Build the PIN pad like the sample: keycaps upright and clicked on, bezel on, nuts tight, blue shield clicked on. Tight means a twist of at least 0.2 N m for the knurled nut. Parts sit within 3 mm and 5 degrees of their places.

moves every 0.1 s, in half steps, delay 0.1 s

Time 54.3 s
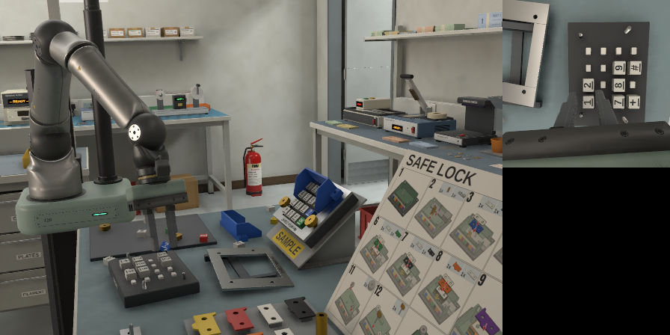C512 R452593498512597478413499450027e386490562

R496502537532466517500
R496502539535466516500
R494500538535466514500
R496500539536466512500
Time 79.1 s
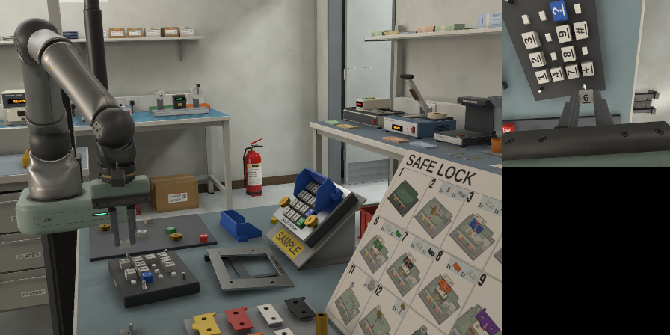C512 R433592500500600500409500459020e377490557

R538502466500406500500
R537500466498406499500
R538500468499408497500
R538500468500408500500
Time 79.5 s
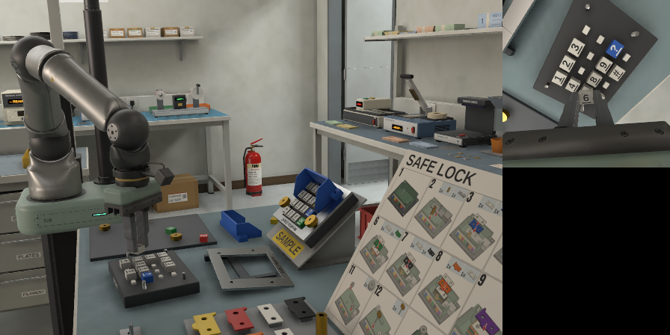C512 R441592493500600500458500409020e378500549

R538502468500410500500
R534508473500422500500
R524512478498440499500
R514514488498464499500
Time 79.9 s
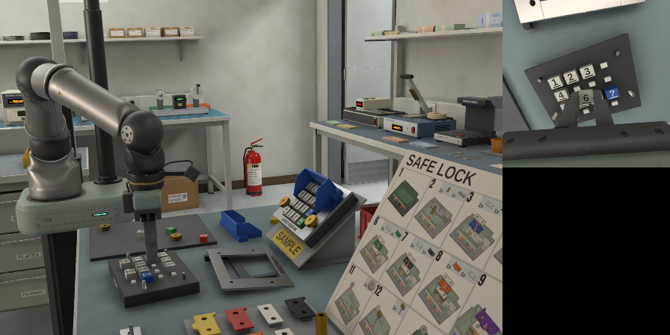C512 R449592486500600501523501403020e383512543

R506512496500484500500
R503506499500494500500
hold
R500500500
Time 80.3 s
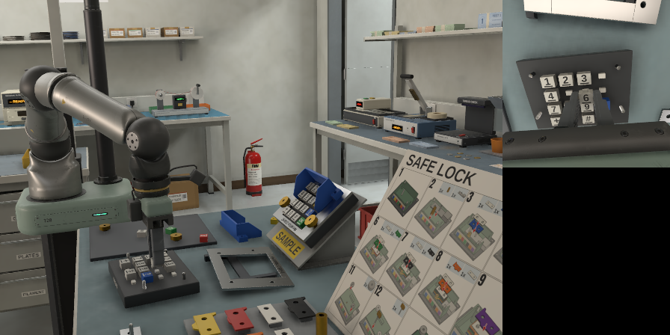C512 R451595484500600500540500408020e384515542

hold
R500502500
R497508501503500499500
R497514501
R499516502502498501500
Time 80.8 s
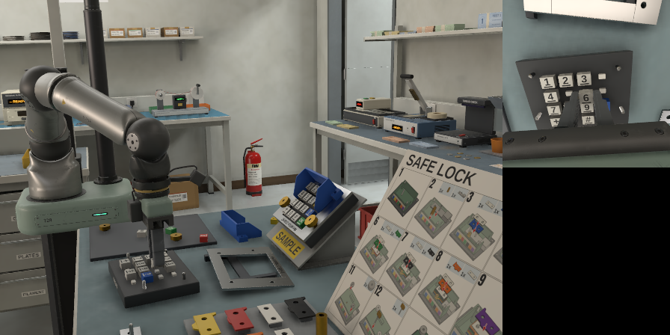C512 R451595484500600501540501408020e384516541

R499514502
R500514500
R500514500
R500516500
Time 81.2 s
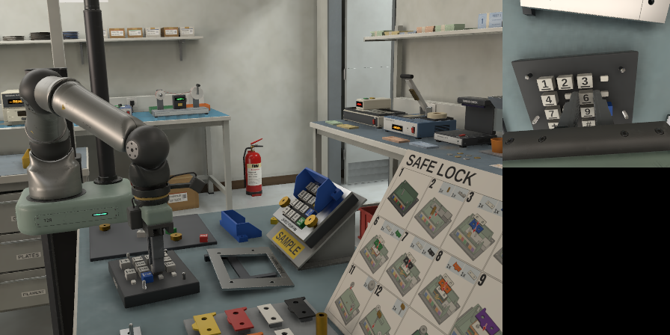C512 R450598484500600501541501409020e384517541

R500522500
R500522500
hold
hold
R500514500
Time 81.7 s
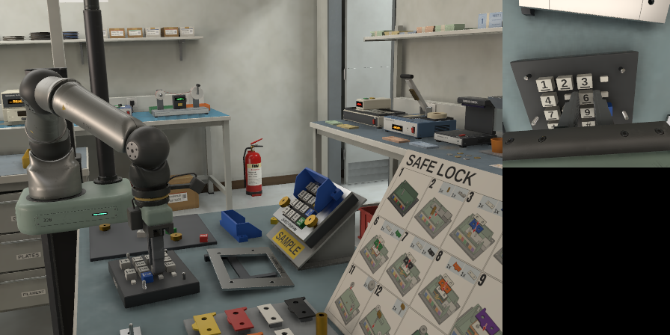C512 R450599484500600501541501409020e384517541

R500508500
R500504500
R500500500500500500515
R500500500500500500506
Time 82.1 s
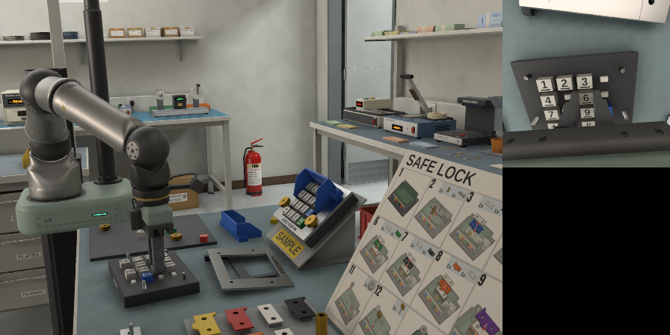C512 R450599484500600501541501409020e384517541

hold
hold
R500496500
R501486504
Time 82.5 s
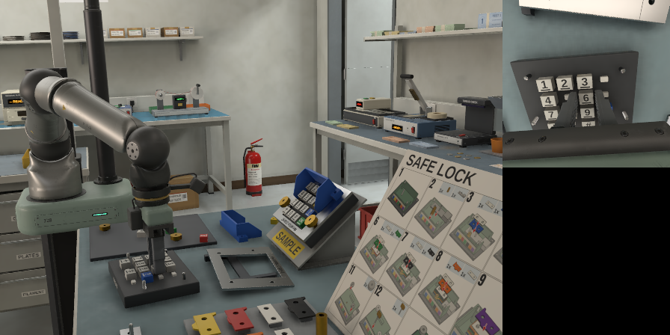C512 R450599484500600501541501409026e384517541

R503472511500494500500
R510460533500478500500
R520458559500462500504e485462514
R527470585500446500500e484460518
